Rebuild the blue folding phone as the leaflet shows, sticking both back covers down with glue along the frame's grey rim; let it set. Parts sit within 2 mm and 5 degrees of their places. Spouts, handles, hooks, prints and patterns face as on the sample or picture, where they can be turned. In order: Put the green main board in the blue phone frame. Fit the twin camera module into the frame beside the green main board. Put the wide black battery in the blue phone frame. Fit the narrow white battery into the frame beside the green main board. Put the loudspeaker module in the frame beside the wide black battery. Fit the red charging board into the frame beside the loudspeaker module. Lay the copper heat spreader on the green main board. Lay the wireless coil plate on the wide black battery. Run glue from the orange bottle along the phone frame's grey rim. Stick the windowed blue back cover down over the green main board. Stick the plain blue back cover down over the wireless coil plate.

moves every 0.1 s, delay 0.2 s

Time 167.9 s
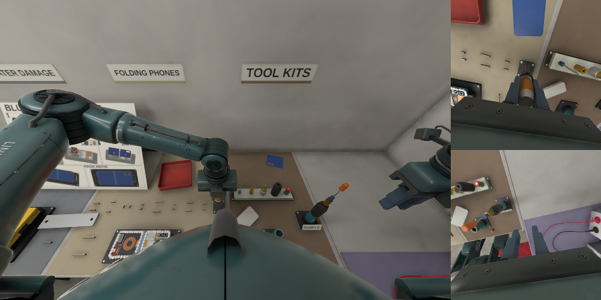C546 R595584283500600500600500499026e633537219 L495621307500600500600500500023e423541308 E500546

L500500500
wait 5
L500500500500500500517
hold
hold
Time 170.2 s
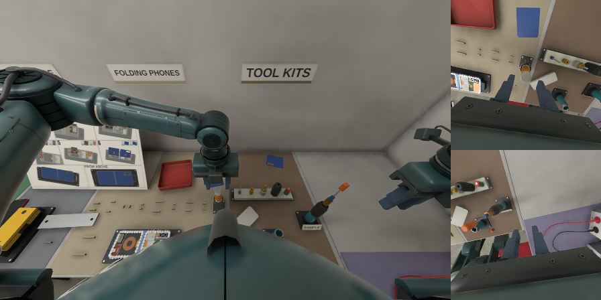C546 R595584283500600500600500499026e633537220 L495603306500600500600500500046e421532307 E500546

hold
hold
L500501500
hold
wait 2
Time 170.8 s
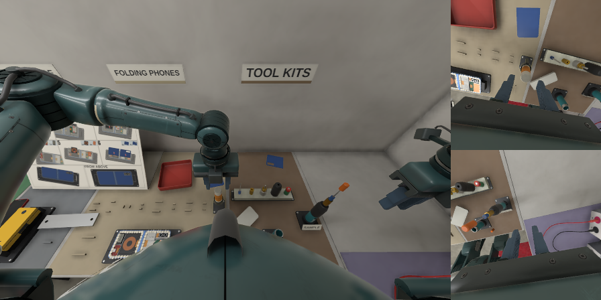C546 R595584283500600500600500499026e633537219 L495603307500600500600500500046e421532307 E500546

R499500507500493500500 L487498497
R498500516500484500500 L472495494e474493490
R496500524500476500500 L456491493e457490481
R495500530500470500500 L446488491e447491472
R494500534500466500500 L440487489e442494463
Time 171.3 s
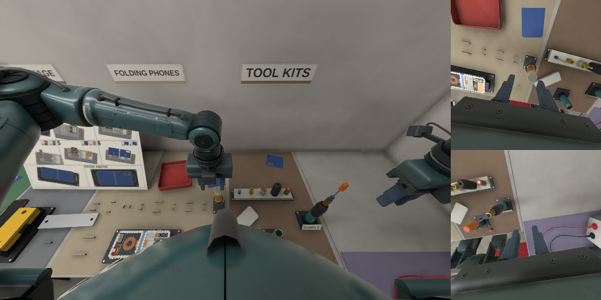C546 R595584286500600500600500510026e634537223 L489602305500600500600500500046e415531305 E500546

R494500535500464500500 L438487489e442497455
R494501535500463500500 L437488489e444501447
R493501535501464500540 L437488488e449504440
R492503535501464500540 L437488486e454509433
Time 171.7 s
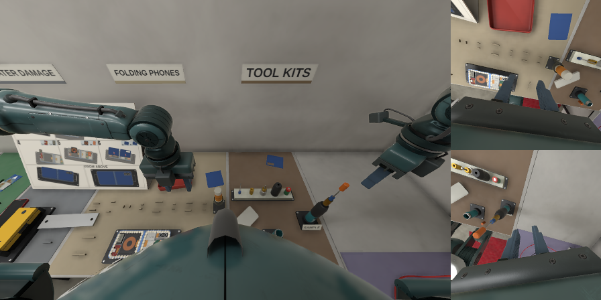C546 R593584300500600499583500555026e634538239 L465597302500600500600500500046e391528290 E500546

R490505534501464500540 L437488485e460513427
R487509533501464500540 L437488484
R484512533501463500539 L437488483
R481516532500463500500 L440488481
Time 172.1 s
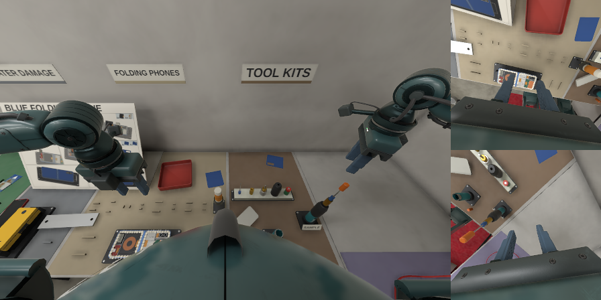C546 R589586315500600499543501590047e631540254 L438592296500600500600500500046e370532261 E500546

R479518532500464500500 L445488480e497525436
R477520531501464500500 L456491479
R476520531501464500500 L469494480
R477519531501464500500e478506530 L484497487
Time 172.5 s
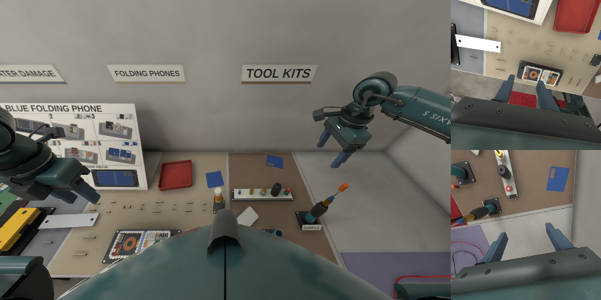C546 R582592329500600499490501599083e625543269 L412586289500600501600500500046e365541231 E500546

R477520532500464500500e476505529
R478520532500464500500e474506528 L499500500
R477521531501464500500e473507526 L500500501500500500500
R478523530501464500500
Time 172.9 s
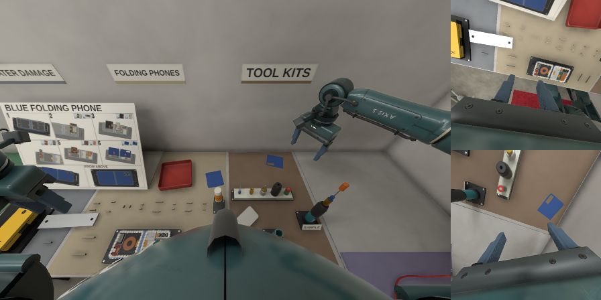C546 R572601343500600499440501580086e615546283 L404585283500600500600500500046e366546220 E500546

R479528528501467500500
R485535522500476500500
R492539515500486500500
R497535508501494500500
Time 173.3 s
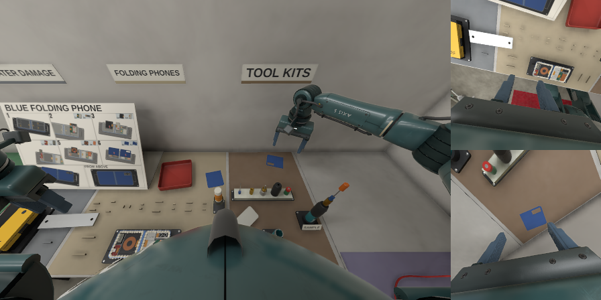C546 R562611356500600500408500540086e602550294 L404585283500600500600500500046e366545220 E500546

R499526503
R500513501
hold
hold
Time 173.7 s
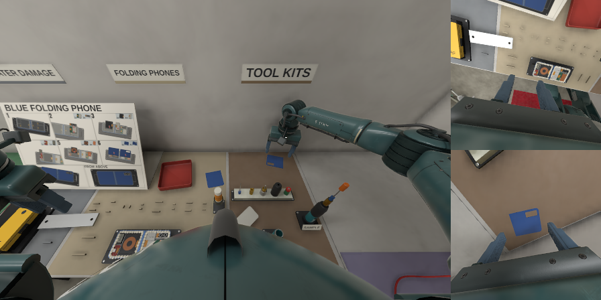C546 R560625360501600500404501528086e596556297 L404585283500600500600500500046e366545220 E500546

R500500500
R500502500
R501512501
R502521502
R501524503501500500500
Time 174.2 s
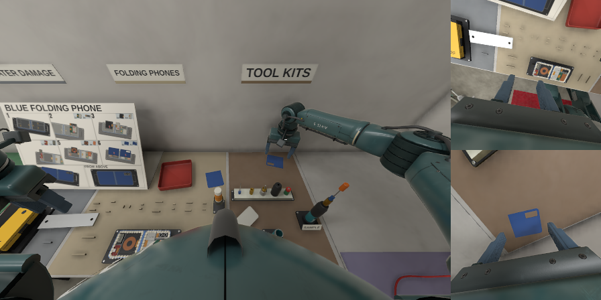C546 R560627361500600500404500528086e596557297 L404585283500600500600500500046e366545220 E500546

R500520502
R500512501
hold
R500500500
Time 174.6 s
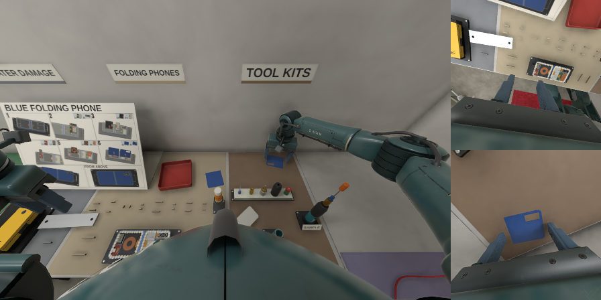C546 R560636362500600501404500528086e593561297 L404585283500600500600500500046e366545220 E500546

hold
hold
R500501500
R500503500
R500504500
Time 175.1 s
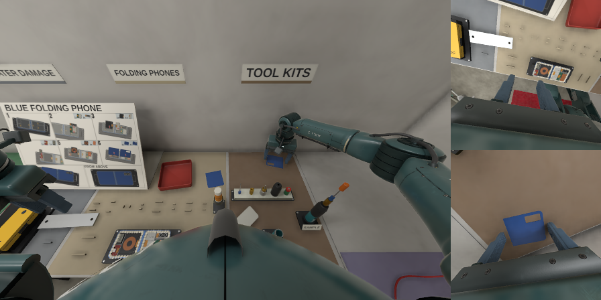C546 R561637362501600501404500528086e593561297 L404585283500600500600500500046e366545220 E500546

R500503500
R500503500
R500504500
R500504500
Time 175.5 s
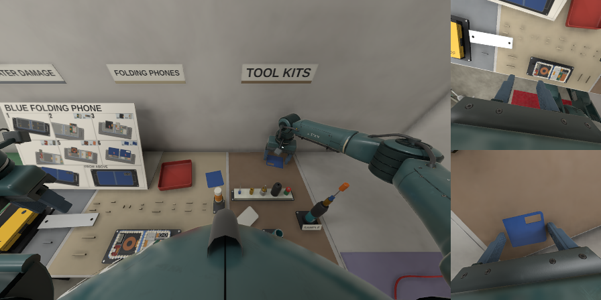C546 R561638362500600501404500528086e593562297 L404585283500600500600500500046e366545220 E500546

R500500500
hold
hold
hold
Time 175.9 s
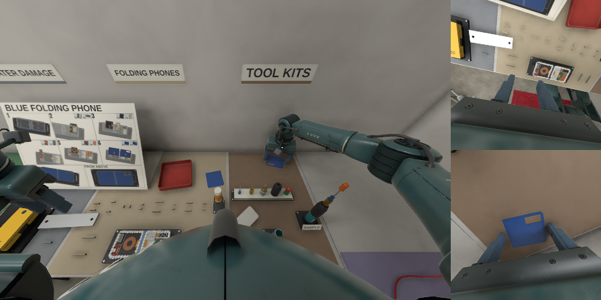C546 R561638362501600501404500528086e592562297 L404585283500600500600500500046e366545220 E500546

hold
hold
R500503500
R500505500
R500506500
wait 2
